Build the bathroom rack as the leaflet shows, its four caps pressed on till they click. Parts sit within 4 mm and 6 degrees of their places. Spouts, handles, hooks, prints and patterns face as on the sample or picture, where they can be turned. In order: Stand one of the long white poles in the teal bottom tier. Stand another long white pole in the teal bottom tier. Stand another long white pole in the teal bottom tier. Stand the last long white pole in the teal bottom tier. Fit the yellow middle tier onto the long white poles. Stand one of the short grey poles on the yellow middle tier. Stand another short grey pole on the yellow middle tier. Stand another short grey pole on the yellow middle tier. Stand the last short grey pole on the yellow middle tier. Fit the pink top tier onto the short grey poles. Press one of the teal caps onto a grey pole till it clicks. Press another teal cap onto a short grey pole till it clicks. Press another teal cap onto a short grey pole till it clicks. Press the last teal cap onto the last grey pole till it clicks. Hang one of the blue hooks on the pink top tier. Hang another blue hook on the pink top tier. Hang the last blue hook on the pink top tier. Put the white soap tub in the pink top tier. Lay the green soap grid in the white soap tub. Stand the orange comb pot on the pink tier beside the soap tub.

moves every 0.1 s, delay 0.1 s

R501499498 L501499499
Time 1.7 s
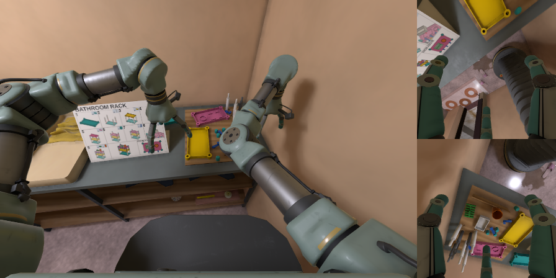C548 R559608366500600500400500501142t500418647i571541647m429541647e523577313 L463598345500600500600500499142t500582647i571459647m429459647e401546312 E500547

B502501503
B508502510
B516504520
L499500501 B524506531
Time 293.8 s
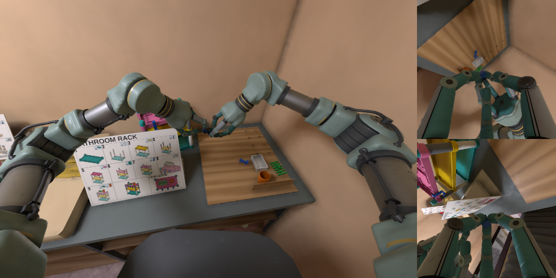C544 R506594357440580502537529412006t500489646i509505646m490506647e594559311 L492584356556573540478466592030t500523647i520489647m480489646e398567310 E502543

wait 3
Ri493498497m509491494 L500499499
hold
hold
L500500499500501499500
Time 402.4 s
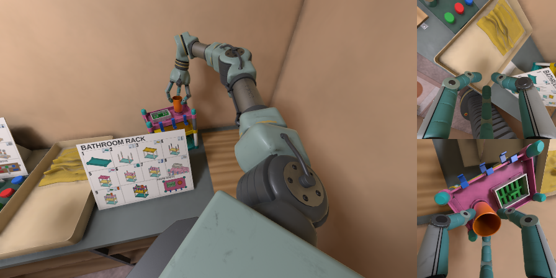C544 R463590415475597493413481545044t500469646i526515646m474514647e522536364 L332590291498589546508454588022t500519646i516491647m484491647e378547209 E444543

R502499494507501500500e513496500
R502500493509501501500
R502499493508500501500
R501499494507500501500
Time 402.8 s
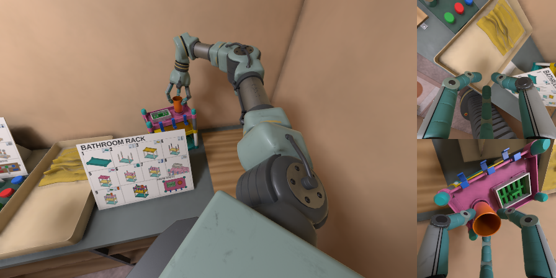C544 R463590414475597501413477544044t500469646i526515646m474514647e528535363 L332590291498589546508454588022t500519646i516491647m484491647e378547209 E444543

hold
R500499497
hold
hold
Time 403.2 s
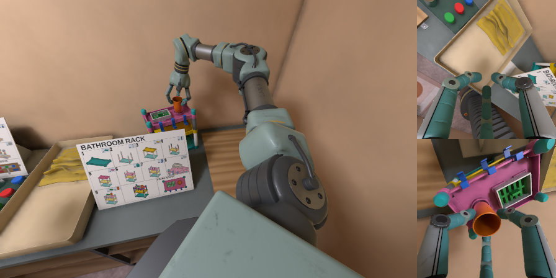C544 R463590414475597505413475543044t500469646i526515646m474514647e532535363 L332590291498589546508454588022t500519646i516491647m484491647e377547209 E444543

hold
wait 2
R500501497501500500500
R500503497
R501503496
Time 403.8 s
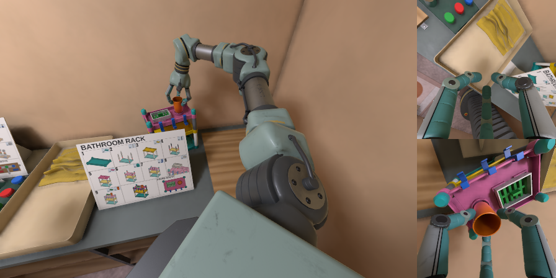C544 R463591414475597505413475543044t500469646i526515646m474514647e532535363 L332590291498589546508454588022t500519646i516491647m484491647e377547209 E444543

R502501496
hold
R501499498498500499500i493495498m509495497
R499500502494500496500
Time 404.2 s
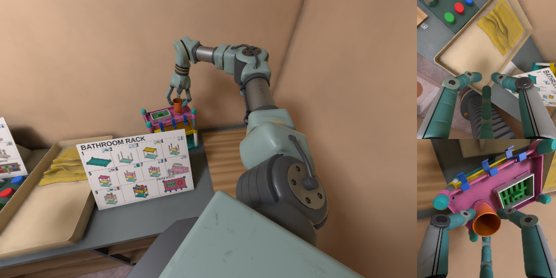C544 R464592413475597506413475543044t500469646i526515646m474514647e533536363 L332590291498589546508454588022t500519646i516491647m484491647e378547209 E444543

R497502505490500494500
R496504504491500495500
R497505501
R500504499
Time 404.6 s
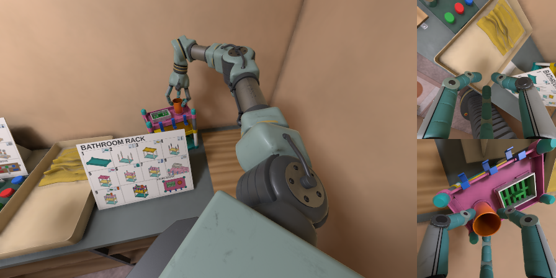C544 R463593415480598497412483545044t500469646i526514647m475515647e523536364 L332590291498589546508454588022t500519646i516491647m484491647e377547209 E444543

hold
Ri492497497
hold
hold
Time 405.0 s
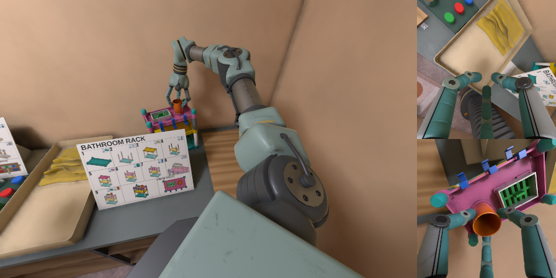C544 R463594415480598496412484545044t500469646i526514647m475515647e521536364 L332590291498589546508454588022t500519646i516491647m484491647e377547209 E444543

Rt500505499i494497498m506496498
R500499498t500502500i498499500m502499500
Rt500499500i501500500m499500500
Rt500498500i502501500m498501500
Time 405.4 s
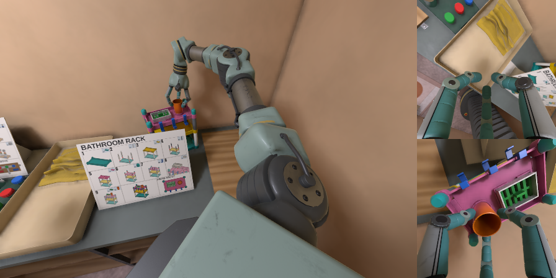C544 R463594415480598496412484545045t500469647i527515647m475515647e521536364 L332590291498589546508454588022t500519646i516491647m484491647e378547209 E444543

R500499497t500497500i503502500m497502500
Rt500496500i504502500m496502500
Rt500496500i504503500m495503500
hold
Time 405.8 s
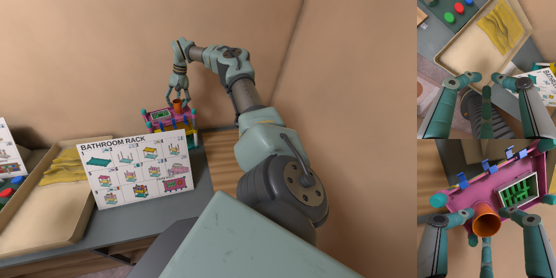C544 R463595415480598496412484545052t500465647i530517647m471517647e521536363 L332590291498589546508454588022t500519646i516491647m484491647e378547209 E444543

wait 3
R501498498
hold
hold
R501496497
R501491497
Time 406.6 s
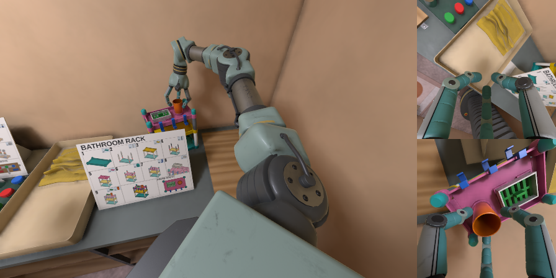C544 R463594415480598496412484545058t500463647i532518647m468519647e521536364 L332590291498589546508454588022t500519646i516491647m484491647e378547209 E444543

R501485497
R501474497
R500465497
R500457497
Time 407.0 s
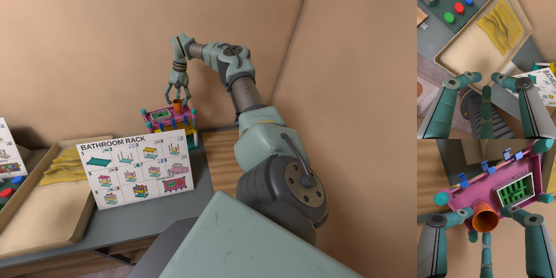C544 R463590415480598496412484545058t500463647i532518647m468519647e521534363 L332590291498589546508454588022t500519646i516491647m484491647e378547209 E444543

R501454497
R501456497
R501463497
R500472497
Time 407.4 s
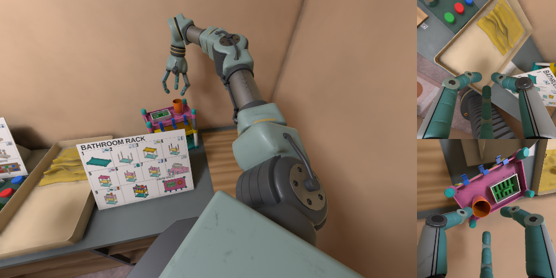C544 R463575415480598496412484545058t500463647i532518647m468519647e517527361 L332590291498589546508454588022t500519646i516491647m484491647e378547209 E444543

R501480497
R501489497
hold
hold
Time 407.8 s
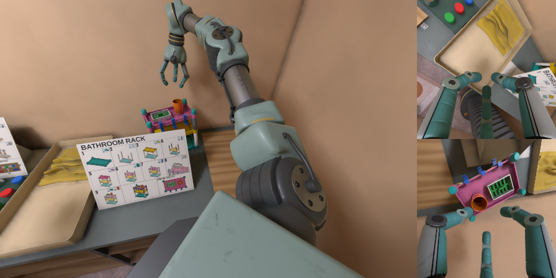C544 R463567415480598496412484545058t500463647i532518647m468519647e513524359 L332590291498589546508454588022t500519646i516491647m484491647e378547209 E444543

hold
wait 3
R502499496
hold
hold
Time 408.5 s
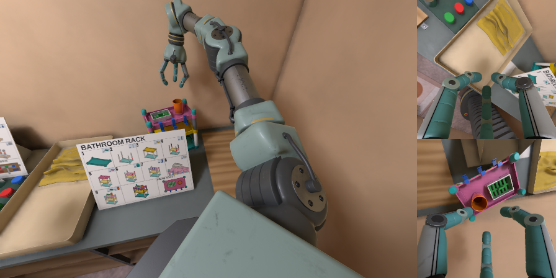C544 R463567415480598496412484545058t500463647i532518647m468519647e512524359 L332590291498589546508454588022t500519646i516491647m484491647e378547209 E444543

hold
hold
hold
hold
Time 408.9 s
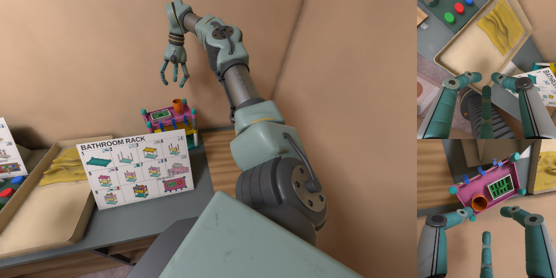C544 R463567415480598496412484545058t500463647i532518647m468519647e513524359 L332590291498589546508454588022t500519646i516491647m484491647e378547209 E444543

hold
hold
hold
hold
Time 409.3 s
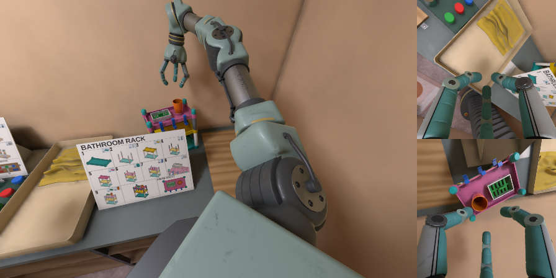C544 R463567415480598496412484545058t500463647i532518647m468519647e513524359 L332590291498589546508454588022t500519646i516491647m484491647e378547209 E444543

done
